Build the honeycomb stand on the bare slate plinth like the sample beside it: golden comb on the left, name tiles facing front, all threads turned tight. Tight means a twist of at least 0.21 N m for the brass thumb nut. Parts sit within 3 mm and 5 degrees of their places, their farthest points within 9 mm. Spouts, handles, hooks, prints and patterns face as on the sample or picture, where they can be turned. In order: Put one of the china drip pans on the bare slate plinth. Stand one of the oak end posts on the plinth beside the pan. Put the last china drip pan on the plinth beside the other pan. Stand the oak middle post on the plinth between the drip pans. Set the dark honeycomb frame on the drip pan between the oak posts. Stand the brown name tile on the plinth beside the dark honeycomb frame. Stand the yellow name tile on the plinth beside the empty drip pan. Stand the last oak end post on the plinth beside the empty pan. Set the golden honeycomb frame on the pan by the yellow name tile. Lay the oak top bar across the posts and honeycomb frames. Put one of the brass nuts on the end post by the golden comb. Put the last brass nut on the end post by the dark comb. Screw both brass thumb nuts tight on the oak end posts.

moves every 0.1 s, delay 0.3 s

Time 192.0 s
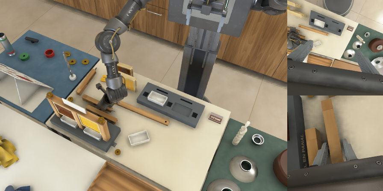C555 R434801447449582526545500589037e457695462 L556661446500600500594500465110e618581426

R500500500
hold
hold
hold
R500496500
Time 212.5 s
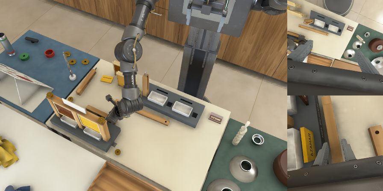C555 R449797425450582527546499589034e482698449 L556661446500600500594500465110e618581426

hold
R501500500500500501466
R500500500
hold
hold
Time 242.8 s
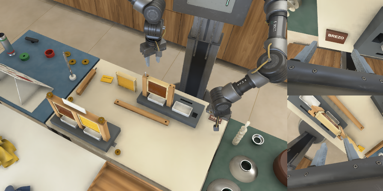C555 R509724456500600500412500453044e459627479 L595786421520591537412500547090e622680411

L501510502
L502517504
L502522504
L501525505500499501500
L501525505e500524509
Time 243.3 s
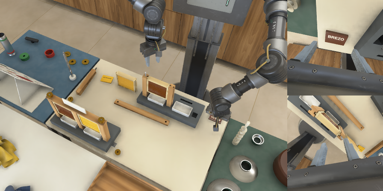C555 R509724456500600500412500453044e459627479 L595790422520591537412500547090e621683412

L502519504e501520508
L502513503
hold
L500502500
L500500500
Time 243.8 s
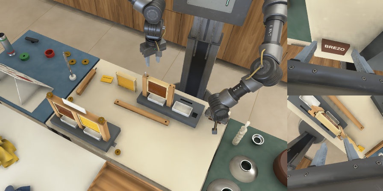C555 R509724456500600500412500453044e459627479 L596801424519591538411500546090e620693416

L500500500500500500473
hold
hold
hold
hold
hold
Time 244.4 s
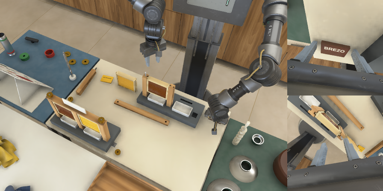C555 R509724456500600500412500453044e459627479 L596802424519591537411500547079e620693416

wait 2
L500496501
L500492500
L501486500
L501481500499500500500
L501475500498500501500
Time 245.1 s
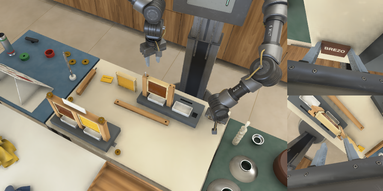C555 R509724456500600500412500453044e459627479 L596800424519591537412500547069e621692416

L503471499497500502500
L503471498496500502500
L503475498496500502500
L503481499497500502500
L503487500498500502500
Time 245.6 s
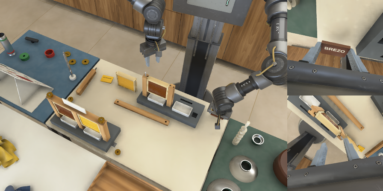C555 R509724456500600500412500453044e459627479 L597787424517593533411500547069e630682410

hold
L500498500
L500500500500500500500
hold
B499500499
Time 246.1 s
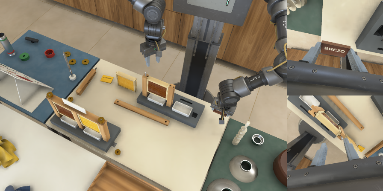C555 R509724456500600500412500453044e459627479 L598781423515594529411499547069e635678409

B493500493
B480500481
R500499503 B466501468
R500498507499501500500 L500497505 B453502456
B446503449
B440503444
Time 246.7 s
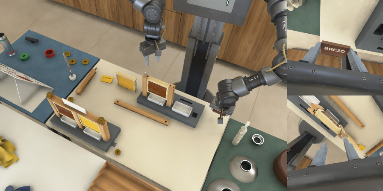C555 R508724462500600501410500456044e459627493 L596782427516594529413499549069e631678414

R502498504 L501498503 B439503444
B442503447
B449502453
B459502463
R499501497 B472501474
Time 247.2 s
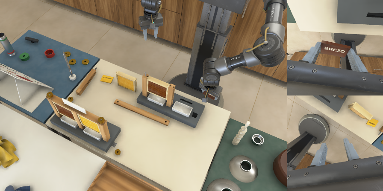C555 R508723509500600499403500476044e466627548 L587781457521595524425500566069e618678435

L500500499 B487501487
R499501495 L500501496
hold
hold
hold
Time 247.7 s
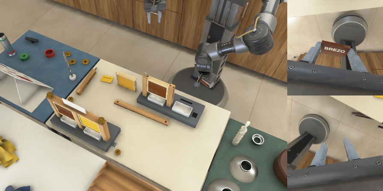C555 R512723532500600499401500486044e472627570 L585781472523595522432500573069e615678444

hold
hold
hold
hold
hold
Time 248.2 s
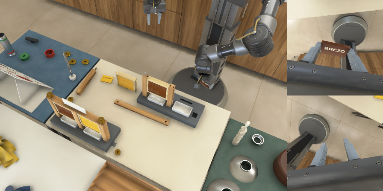C555 R511724531500600500401500486044e472627569 L585781471523595522432500573069e615677444

hold
L497498500497499503500 B500500500
L492497498495498506500
L485495494491496511500
L479494492488495515500
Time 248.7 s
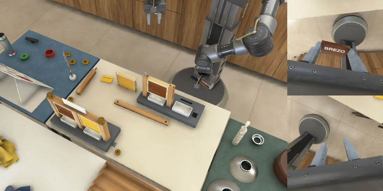C555 R511724530500600500401500486044e472627569 L584782470523595522432499573069e615677444

L473492490486493520500
L470491489484492523500
L468489489483492525500
L467489490483492525500
L465490492482492523500
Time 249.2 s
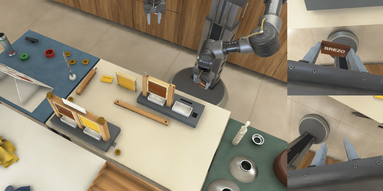C555 R511724530500600500401500486044e472627569 L574779466496600503426495567069e623676441

L461493495480492520500e483517510
L456497499478492516500e462521521
L452500503475491513500
L449502508473491511500
L448504511473491509500
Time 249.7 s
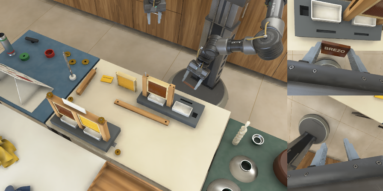C555 R512724530500600500401500486044e472627569 L555774461460585466420486559069e618683445

L454508512476492508500
L464513510479494506500
L475515507484496505500
L482516505490497503500
L491515503495499502500
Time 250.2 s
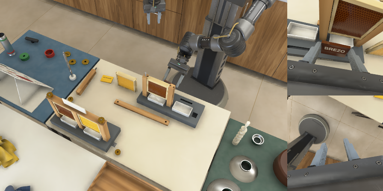C555 R511724531500600500401500486044e472627569 L530776465457554428413497550069e592702471

L497512502
L500508501
hold
L501500500
hold
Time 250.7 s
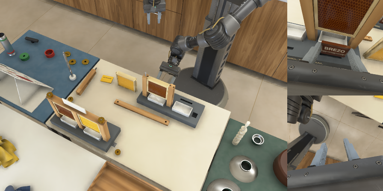C555 R511724531500600500401500486044e472627569 L523784467457542420412500547069e585705483

hold
L500501499
L501502498
L502503497500499499500
L502503497
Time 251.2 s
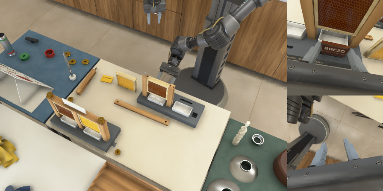C555 R511724531500600500401500486044e472627569 L523784467457542420412500547069e585705483

L501504499
L500504500
L500505501
L500505500
L501504500
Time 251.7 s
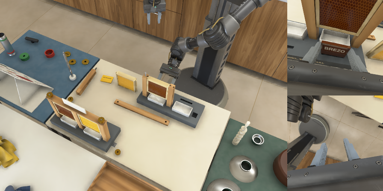C555 R511724531500600500401500486044e472627569 L524786465458542420411501546069e585706484

L501503500
L500504500
L500504500
hold
L500500500
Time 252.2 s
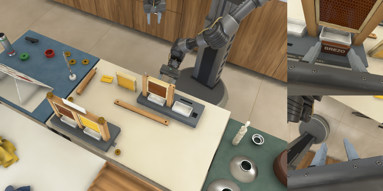C555 R511724531500600500401500486044e472627569 L524788466458542420411501546069e585707486

hold
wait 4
L500500500500500500517
hold
hold
hold
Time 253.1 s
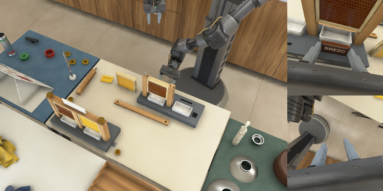C555 R511724531500600500401500486044e472627569 L524789465458542420411500546069e584707486

L501499501
L502497503
L503495504
L506491505501500500500
L510487506502500500500
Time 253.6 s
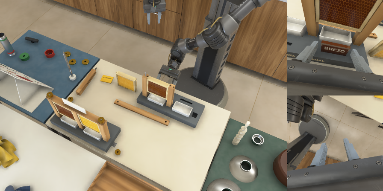C555 R511724531500600500401500486044e472627569 L524788466458542420411500546086e585707486

L518484502505499501500
L526483497508499502500
L534482489512499502500
L541481482516498502500
L546481477518497502500
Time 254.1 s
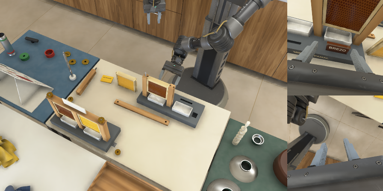C555 R511724531500600500401500486044e472627569 L532782468458548423411496546086e593707475

L547482476518497502500
L548482476519497502500
L548483478520496502500e556461459
L547483481522496501500e560459467
L548484483523495500500e567462472
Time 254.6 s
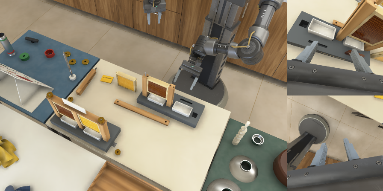C555 R511724530500600500401500486044e472627569 L556772457459568440410478537086e624699449

L547485485524494500500e568466482
L546485487525494499500
L541486490523495499500
L534488492519495499500
L524491494514496499500
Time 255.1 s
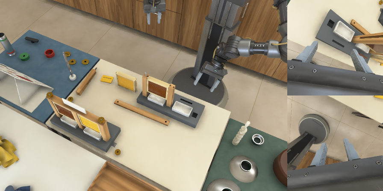C555 R511724530500600500401500486044e472627569 L580763449462587468408466517086e657680438

L516494496510497499500
L509497498
hold
L501500500500500499500
hold
